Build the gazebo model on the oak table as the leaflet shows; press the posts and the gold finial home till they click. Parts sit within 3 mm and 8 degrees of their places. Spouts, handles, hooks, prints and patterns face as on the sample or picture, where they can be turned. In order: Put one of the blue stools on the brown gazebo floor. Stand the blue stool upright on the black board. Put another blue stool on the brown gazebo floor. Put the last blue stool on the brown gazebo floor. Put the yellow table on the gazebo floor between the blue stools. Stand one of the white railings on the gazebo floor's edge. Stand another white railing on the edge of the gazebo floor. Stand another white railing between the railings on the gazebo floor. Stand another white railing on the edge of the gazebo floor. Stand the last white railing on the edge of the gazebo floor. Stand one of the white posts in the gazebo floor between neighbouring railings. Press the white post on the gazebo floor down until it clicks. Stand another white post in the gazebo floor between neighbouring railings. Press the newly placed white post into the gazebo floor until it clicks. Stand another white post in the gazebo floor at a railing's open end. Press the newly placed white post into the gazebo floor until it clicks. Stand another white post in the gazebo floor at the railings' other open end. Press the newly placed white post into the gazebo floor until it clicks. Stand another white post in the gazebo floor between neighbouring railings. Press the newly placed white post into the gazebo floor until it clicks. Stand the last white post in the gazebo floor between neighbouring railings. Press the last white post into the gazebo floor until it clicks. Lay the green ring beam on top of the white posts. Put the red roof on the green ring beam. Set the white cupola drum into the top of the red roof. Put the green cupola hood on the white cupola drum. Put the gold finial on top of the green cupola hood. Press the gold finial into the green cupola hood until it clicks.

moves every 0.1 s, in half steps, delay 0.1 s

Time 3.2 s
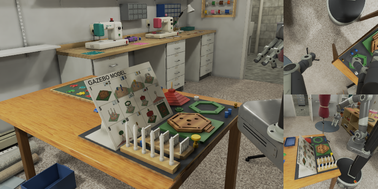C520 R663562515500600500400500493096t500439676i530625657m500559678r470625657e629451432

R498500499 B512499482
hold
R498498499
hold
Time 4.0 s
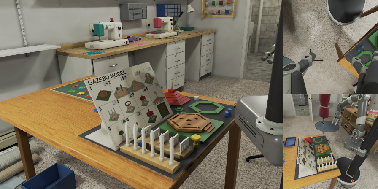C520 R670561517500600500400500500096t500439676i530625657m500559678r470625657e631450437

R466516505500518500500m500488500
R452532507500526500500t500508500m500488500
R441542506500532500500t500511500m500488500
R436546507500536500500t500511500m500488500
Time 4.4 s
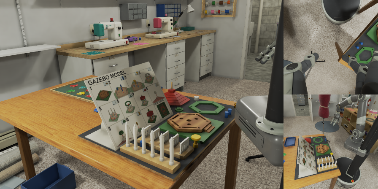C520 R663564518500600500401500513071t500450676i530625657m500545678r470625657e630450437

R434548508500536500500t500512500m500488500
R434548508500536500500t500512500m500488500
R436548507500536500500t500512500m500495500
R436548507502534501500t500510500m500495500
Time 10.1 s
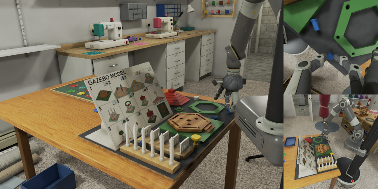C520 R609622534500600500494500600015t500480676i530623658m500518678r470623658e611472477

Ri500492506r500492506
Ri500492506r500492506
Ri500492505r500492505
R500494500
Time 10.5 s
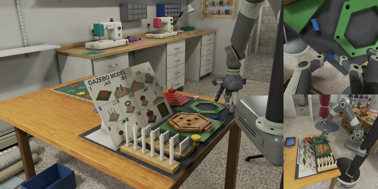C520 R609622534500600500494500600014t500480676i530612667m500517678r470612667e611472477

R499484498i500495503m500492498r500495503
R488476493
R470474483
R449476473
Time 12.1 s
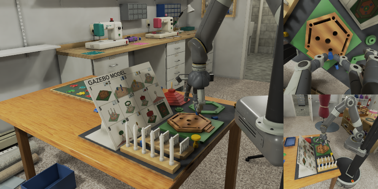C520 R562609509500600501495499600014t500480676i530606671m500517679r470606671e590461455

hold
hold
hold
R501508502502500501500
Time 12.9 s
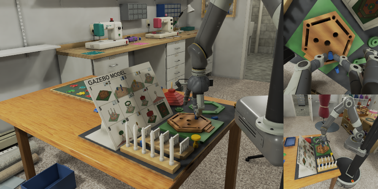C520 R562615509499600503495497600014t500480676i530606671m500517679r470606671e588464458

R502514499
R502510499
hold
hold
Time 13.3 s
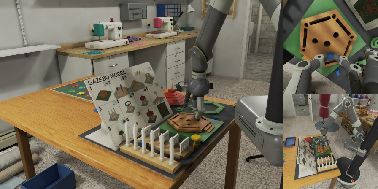C520 R562617509499600503495497600014t500480676i530606671m500517679r470606671e587465459

Rt500504499m500494498
Rt500501500m500498499
Rt500499500m500501500
Rt500498500m500502500
Rt500496500m500503500
Rt500495500m500504500
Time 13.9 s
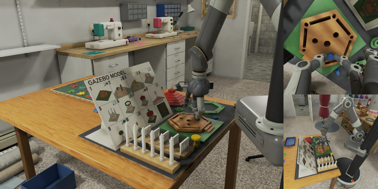C520 R562617509499600503495497600018t500478676i530606671m500519679r470606671e587465459

Ri500509494m500504500r500509494
Rt500499500i500514490r500514490
Ri500514490m500501499r500514490
Ri500511492r500511492
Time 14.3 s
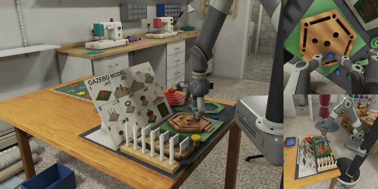C520 R562617509499600503495497600025t500474676i530615664m500523679r470615664e587465459

R500498500
R500488500i500503497r500503497
R500478500i500501499r500501499
R500472500
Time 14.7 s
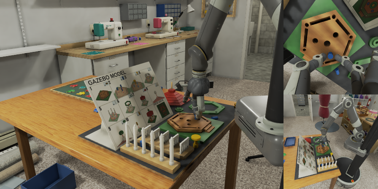C520 R562615509499600503495496600025t500475676i530623658m500523678r470623658e588464459

R500474500i500501499r500501499
R500484500
hold
hold
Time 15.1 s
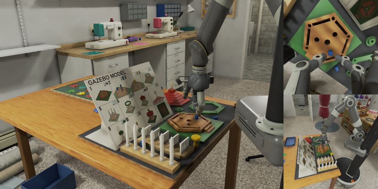C520 R562611509499600503495496600025t500475676i530624657m500523678r470624657e590462455

Rt500499500
Rt500490503m500510503
Rt500468507m500531506
Rt500447504m500553503
Rt500444497m500555497
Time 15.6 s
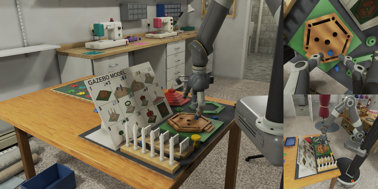C520 R562611509499600503495497600061t500458681i530624657m500542683r470624657e590462455

Rt500460494m500538494
Rt500477493m500519495
hold
Rt500495498
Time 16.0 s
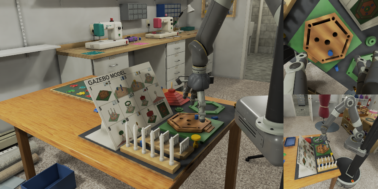C520 R562611509499600503495497600152t500411677i530624657m500589679r470624657e590462455

R500498500t500502499m500496500
R500488500t500511500m500488500
R500476500500502500500
R504466501501510502500t500510499m500490499
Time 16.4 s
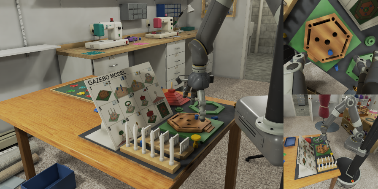C520 R562609509499600503495497600143t500416677i530624657m500581679r470624657e590461455

R507466502502518506500t500508499m500490499
R509478504502524508500t500507499m500489499
R514492505502530508500t500506500m500489500
R512500505503532510500t500507500m500488500
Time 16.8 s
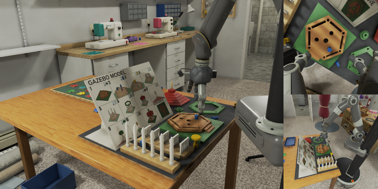C520 R564603510495600505511495599120t500425676i530624657m500568678r470624657e594458450

R513504503503532510500t500507500m500487500
R513504503505532509500t500508500m500488500
R511504503504532507500t500508500m500488500
R511504503506532507500t500509500m500488495
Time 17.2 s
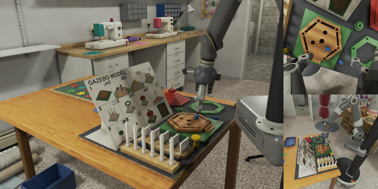C520 R566604511490599509533494594100t500432676i530624657m500555678r470624657e596457449

R511506503506532507500t500509500m500488491
R511504503507532509500t500510500m500487484
R511504503508532506500t500510500m500488487
R513504503508532506500t500510500m500489492
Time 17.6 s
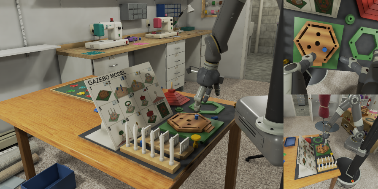C520 R569605512488598517558493581070t500443676i530624657m500536665r470624657e597456448

R511506503508532506500t500511494m500490497
R512504505508532506500t500512489m500494499
R511504503507532504500t500512485m500494500
R509504502509532504500t500513486m500495500
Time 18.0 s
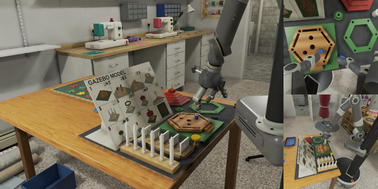C520 R571606513489596526577492563045t500457669i530624657m500526660r470624657e595456446

R509506502509532504500t500510491
R511506503509532502500t500507496
R511506503509534502500t500505500
R509506502511532501500t500505501
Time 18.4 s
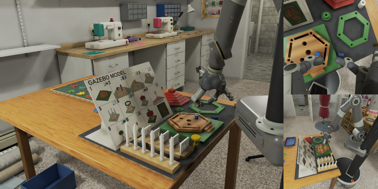C520 R574607514494594534591491541029t500469657i530624657m500522660r470624657e589456443

R509504504510532499500t500503500m500499499
R509504504510532499500t500503499i500496503m500496498r500496503
R509506504510532499500t500503500i500501500m500500499r500501500
R511508503510532499500t500501500i500501500m500499500r500501500
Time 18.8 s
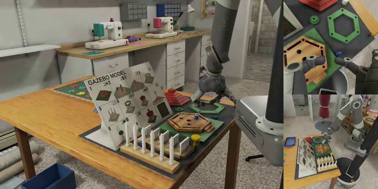C520 R576608514503591541598489516023t500473657i530622659m500520659r470622659e578459438

R509506504510532499500t500502499i500496504m500498499r500496504
R509504504510532497500t500501500i500500499m500500501r500500499
R509506504510534497500t500502500i500501499m500502501r500501499
R507506504509532495500i500505496r500505496
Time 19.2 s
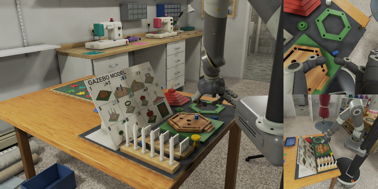C520 R579609515515588545599489490021t500475657i530620661m500519659r470620661e563466430

R510506506509532495500
R509504504509532495500
R508504506509532495500i500501499r500501499
R508506506509532495500
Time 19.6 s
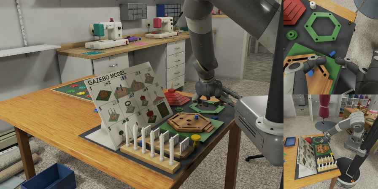C520 R581610516529584546593488465022t500476658i530625657m500521660r470625657e543482417

R508506506509532493500
R510506506507532494500
R509506504507532494500
R512506505506532492500
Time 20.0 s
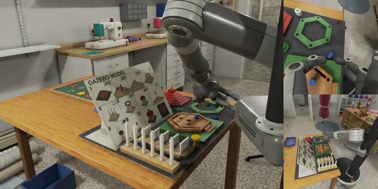C520 R583612517543580542580487442022t500476657i530625657m500521660r470625657e530505407

R510504506506532492500
R508504506506532492500
R510506506506532492500
R510506507504532493500
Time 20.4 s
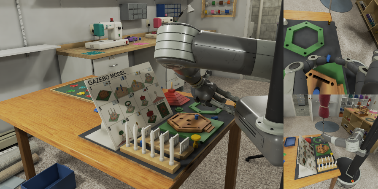C520 R585612518557575533562487423022t500476657i530625657m500521660r470625657e524524406

R510508507504532493500
R510512507504530493500
R508516506502526493500
R505522505501516496500
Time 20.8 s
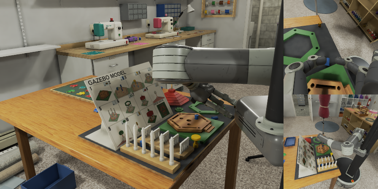C520 R587614520568571520541486410022t500476657i530625657m500521660r470625657e522537412

R502524501
R499514498
hold
hold
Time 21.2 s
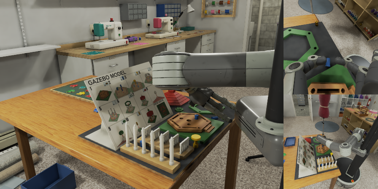C520 R588618520570570517537486408022t500476657i530625657m500521660r470625657e521542415

R500510500500502500500
R498520501500504500500
R498526501500504500500
R498528501
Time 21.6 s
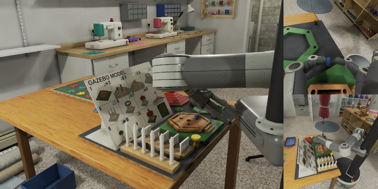C520 R588621520570570516535486407022t500476657i530625657m500521660r470625657e522544416

R500528500
R500524500
R500520500
R500516500
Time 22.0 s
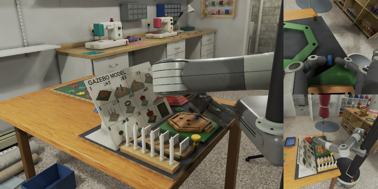C520 R587627520570570516535486407022t500476657i530625657m500521660r470625657e522548417

R500510500
hold
Rt500504500m500496500
Rt500505500
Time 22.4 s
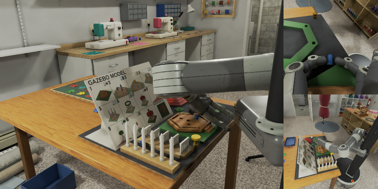C520 R587629520570570516535486407022t500476657i530625657m500521660r470625657e522549417

Rm500495500
Rt500504500m500495500
Rm500495500
R500500500500502500500t500503500m500495500
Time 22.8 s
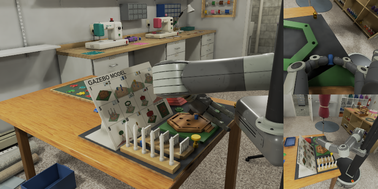C520 R587629520570570516535486407012t500481658i530625657m500517660r470625657e522549417

Rt500503500m500499500
Rt500500499i500499501m500498498r500499501
Rt500501498i500495504m500495497r500495504
Rt500502498i500493506m500493497r500493506
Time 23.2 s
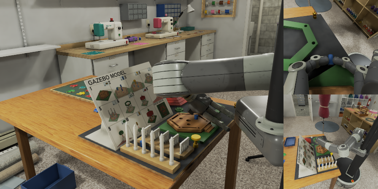C520 R587629520570570515534486407010t500482658i530624657m500515660r470624657e522549417

Rt500501499i500493506m500497499r500493506
Ri500492506r500492506
Ri500492506r500492506
hold
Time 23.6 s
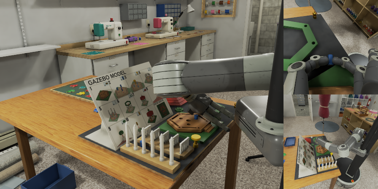C520 R587629520570570515534486407009t500482657i530615665m500514659r470615665e522549417

Ri500495504r500495504
hold
R500496500i500499501r500499501
R500488500i500502498r500502498
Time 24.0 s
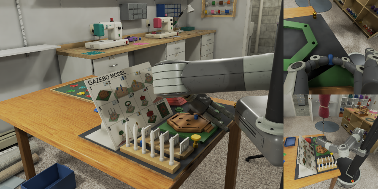C520 R587629520570570515534486407009t500482657i530610669m500514659r470610669e522549417

R500478500t500502500i500504497r500504497
R502472499499500502500i500502498r500502498
R506470498496498509500i500498501r500498501
R508472500493496519500t500502499m500497499
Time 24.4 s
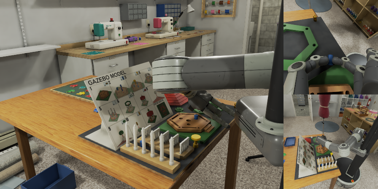C520 R587624520569571515535486407008t500482658i530612667m500514659r470612667e522546417

R511482501489494528500i500496502r500496502
R513492501486494533500i500496502m500496499r500496502
R513494501484496533500t500503498i500495503m500495498r500495503
R512494499484496533500i500493504r500493504
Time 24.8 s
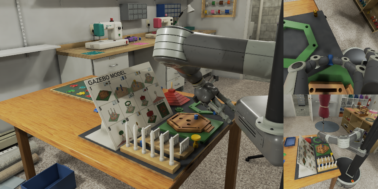C520 R589621520551585510542486410008t500482658i530607670m500514660r470607670e524527424

R513496501484494533500t500504498i500492504m500494497r500492504
R513498501484494533500i500492504m500493497r500492504
R515498500484496533500i500494503m500493496r500494503
R514498498485498535500t500505497m500492496
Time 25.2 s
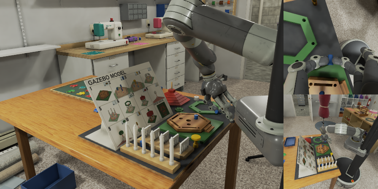C520 R591620520531595502548486413008t500483658i530599674m500514660r470599674e533506440

R513496501485498535500i500497501r500497501
R513496503484496533500
R513498501484496533500
R513498501484498533500t500505498m500493497
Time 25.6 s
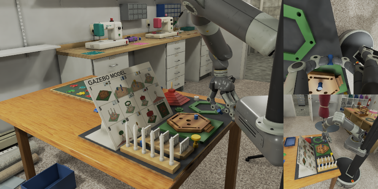C520 R594620519502599490554490416008t500483658i530595676m500514660r470595676e549493457

R513498501484498533500t500504498m500494497
R513498501482498534500i500501500r500501500
R513500501482498534500
R513500503482498534500t500505498m500493497
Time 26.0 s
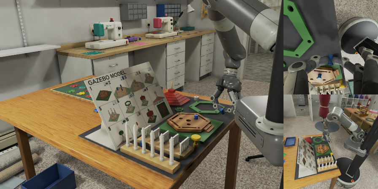C520 R596619519478595477558494418008t500483658i530595676m500514660r470595676e566489472

R513500501482500534500t500505497i500499500m500492496r500499500
R513502501482500532500
R513506501483500530500
R511512501485500527500
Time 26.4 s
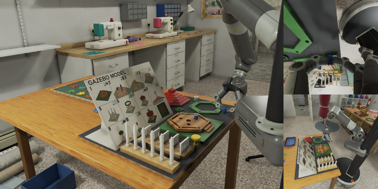C520 R598619519458584466559497419008t500483658i530594676m500514660r470594676e583492486

R506520500490500517500
R502526499496500507500t500503498i500501500m500495497r500501500
R499516498499500502500t500502499i500505498m500496498r500505498
Ri500508497r500508497
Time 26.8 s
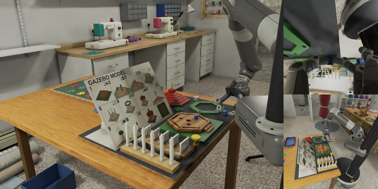C520 R599623519448575460560499420008t500483658i530595676m500514660r470595676e593499494

R502500499i500509496r500509496
Ri500507496
Rr500504497
R500506500499500502500
